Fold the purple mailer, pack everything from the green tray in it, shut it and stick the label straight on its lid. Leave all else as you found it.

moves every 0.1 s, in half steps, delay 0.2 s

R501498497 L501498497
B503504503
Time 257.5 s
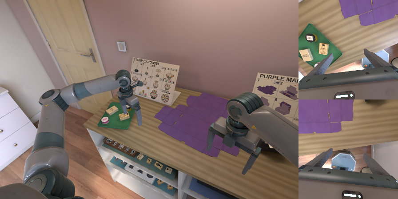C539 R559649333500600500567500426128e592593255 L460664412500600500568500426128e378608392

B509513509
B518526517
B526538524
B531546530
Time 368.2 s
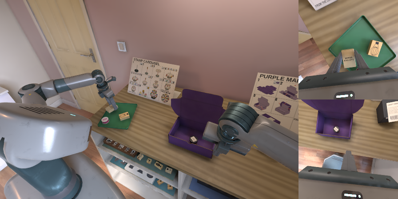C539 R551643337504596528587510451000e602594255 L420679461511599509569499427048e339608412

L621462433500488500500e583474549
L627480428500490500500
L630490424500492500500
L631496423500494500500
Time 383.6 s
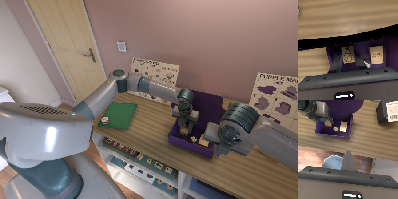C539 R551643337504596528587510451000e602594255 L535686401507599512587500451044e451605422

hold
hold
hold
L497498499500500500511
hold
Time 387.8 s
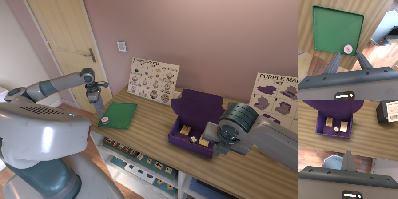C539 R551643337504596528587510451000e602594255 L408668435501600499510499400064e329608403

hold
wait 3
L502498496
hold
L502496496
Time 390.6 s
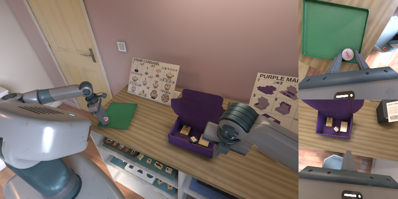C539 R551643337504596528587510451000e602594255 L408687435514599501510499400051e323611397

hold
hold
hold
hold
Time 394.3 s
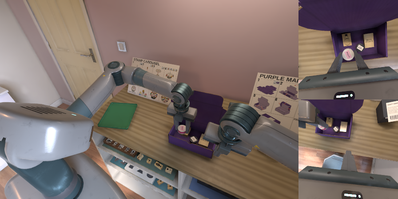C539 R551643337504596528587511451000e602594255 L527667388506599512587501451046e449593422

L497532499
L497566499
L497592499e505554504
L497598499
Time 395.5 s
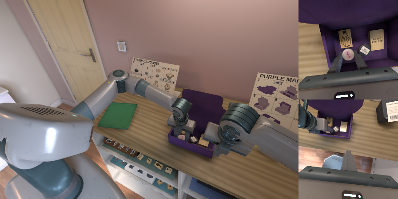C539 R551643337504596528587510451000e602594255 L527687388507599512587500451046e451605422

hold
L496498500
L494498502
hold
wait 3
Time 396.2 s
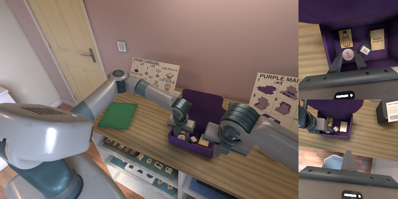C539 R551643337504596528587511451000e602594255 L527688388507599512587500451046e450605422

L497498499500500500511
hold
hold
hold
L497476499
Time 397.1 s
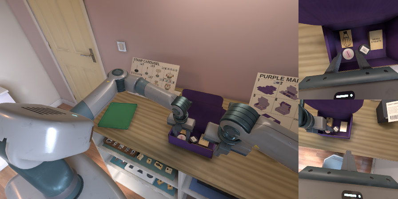C539 R551643337504596528587511451000e602594255 L527683388507599512587500451057e450604422

L496416498e497452495
Le498474497
hold
hold
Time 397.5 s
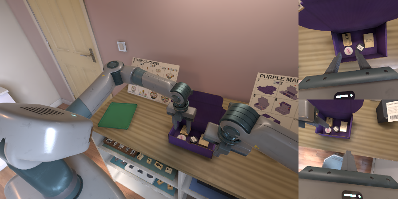C539 R551643336504596528587510451000e602594255 L527667388507599512587500451057e448593422

hold
hold
R497494499 L497494499
R497482499e499482503 L497482499e501490502
R497464499e499464503 L498464501e501472502
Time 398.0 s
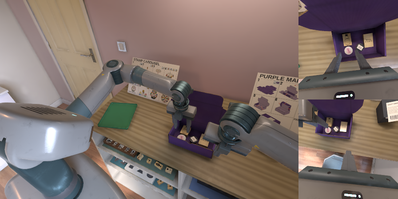C539 R551643337504596528587511451000e602594255 L527665388507599512587500451057e448591422

R496444500e499446503 L497444499e501452502
R496430500e499438503 L496430500e500440500
R496426500e499436503 L496428500e500436500
R497428499e499438503 L497428499e500436500
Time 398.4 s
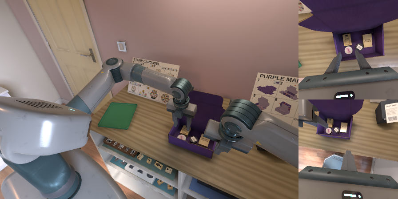C539 R551639337504596528587510451000e602590255 L527661388507599512587500451057e448588422

R497432499e499438503 L497434499e500440500
R497438499e499442503 L497440499e500444500
R497450499e501450502 L497452499e501452502
Re501466502 Le503468501
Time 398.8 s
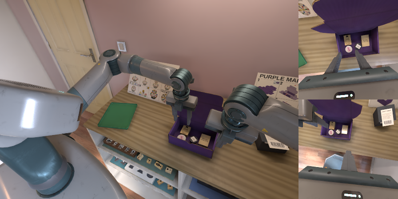C539 R551628337504596528587510451000e602579255 L527650388507599512587500451057e448577422

L497484499
hold
hold
hold
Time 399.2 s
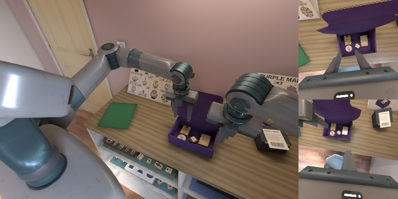C539 R551622337504596528587510451000e602573255 L527644388507599512587500451057e448571422

hold
R499484536497526507500 L482468516499522498500
R502470574494552513511 L468440532499542498495
R504460607491572520500 L457414549499560498500
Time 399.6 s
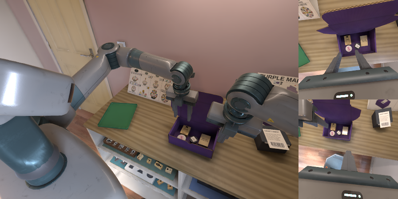C539 R551622337504596528587511451000e602573255 L527644388507599512587500451057e448571422

R502456622490580521515 L450406556499566498490
R504458625488584522500 L450404556499570498500
R504462625490584521512e464466618 L453404556501572497495
R504468625490584521500e458470617 L457410563501574497500
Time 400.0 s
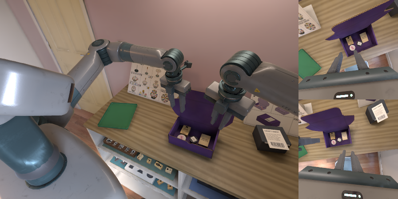C539 R552617352503598521562515423022e600569269 L521632396511599509569499427047e438567425

R504474628491582520500e453474616 L462418574501576497495
R503482631491582520500e451486612 L469432589499578498500
R504488633491582520500e444490614 L476448601499580498500
R504494633491580520500e441496611 L486466608499580498500
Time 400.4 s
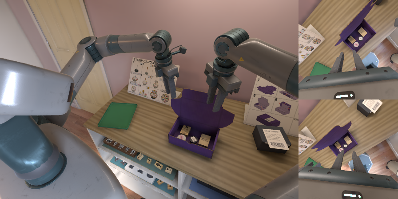C539 R553612372499599514521514403034e594564287 L515619406515599503535498406037e426564428

R504498633491580520503e433496611 L493478611501578497500
R501498632493580519500e428502610 L498484615501576497500
R503500631493580519500e420506613 L500488616501576497500
R501498632493580519500e408508616 L500490616501576497500
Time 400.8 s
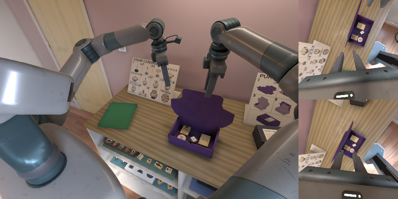C539 R554611393493599509477508403037e585562305 L513613423515599496494497400037e420566430

R503500624493576519500e402508610 L500492616501574497500
R500500590497556514500 L500492616503574498500
R502500551 L502492608503570498500
R502498518501514502500 L502492577503552498500
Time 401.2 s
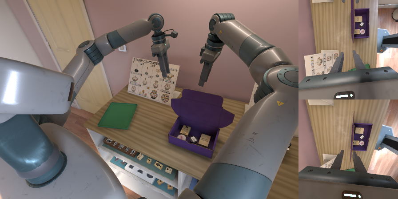C539 R554611413486599508439498421037e572562322 L513612441514598489455496411037e422568430

L503494541502532499500
hold
hold
hold
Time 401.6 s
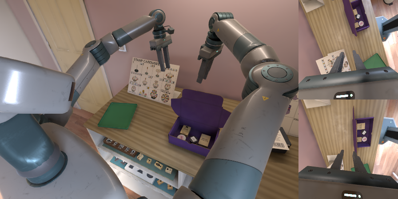C539 R554611418485598509432497427037e566562327 L513611453511598485433497426037e430568428

hold
hold
B499495502
B497485506
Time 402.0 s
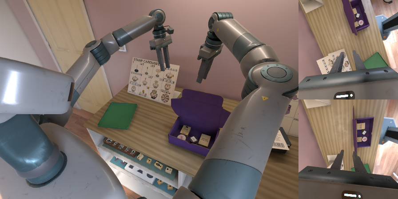C539 R554611418486599509432497427037e566562327 L513611454511598486432497427037e431568428

B495474510
B493463514
B491454517
B489446520
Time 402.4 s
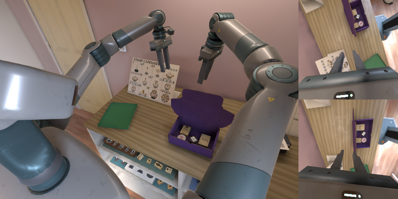C539 R555611415486599509434497425037e569562325 L513612450512598486434497425037e432568423

B488441523
B488437525
B487434526
B487432527
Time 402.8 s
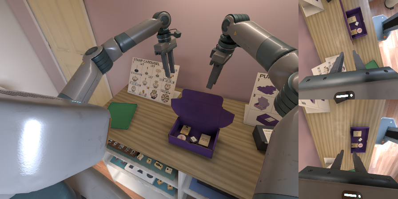C539 R562611403485598508438497421037e581562315 L518611436512598487438497421037e438568405

B487433526
L501496494 B488435525
B489440523
B490446521
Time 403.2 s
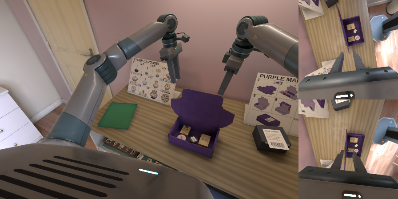C539 R571611390484598507445497417037e595562305 L525611419513598488445497417037e447568383

B491454518
B492463515
B494473511
B496483507
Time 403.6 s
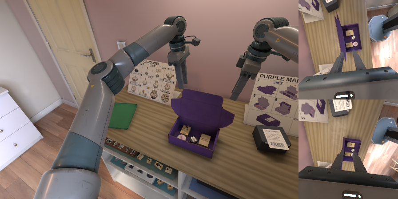C539 R579611381484598506450497414037e609562296 L531611407514598489450497414037e456568365

hold
hold
hold
hold
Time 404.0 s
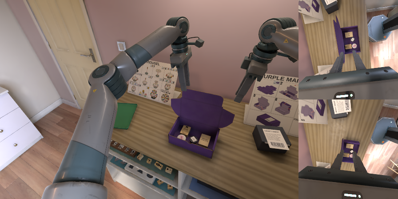C539 R581611378483598506451497413037e613562294 L532611404514598489451497413037e459568359

hold
hold
hold
hold
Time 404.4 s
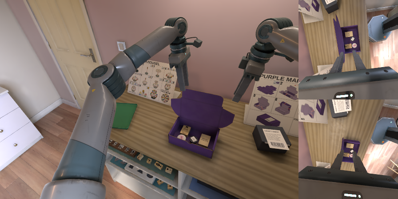C539 R580611379484599506451497413037e613562294 L531611404514598489451497413037e458568359

hold
R501504497 L502500499
R501532497 L511508514
R502566499 L523518533
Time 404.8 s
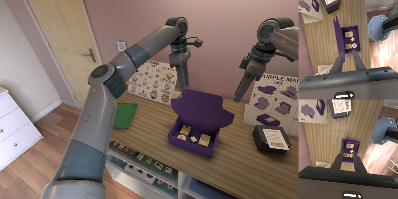C539 R580611379484599506451497413037e613562294 L532611404514598489451497413037e458568359

R505592504 L535520551
R511602514 L539518558501500502500
R524584537 L529510546
R533560555
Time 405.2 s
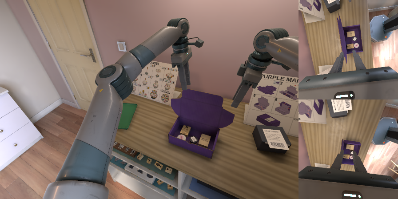C539 R580621379484599506451497413037e615566294 L535614410514598488451497413037e465569359

R528532548 L504498507
R516514528
R506502510
hold
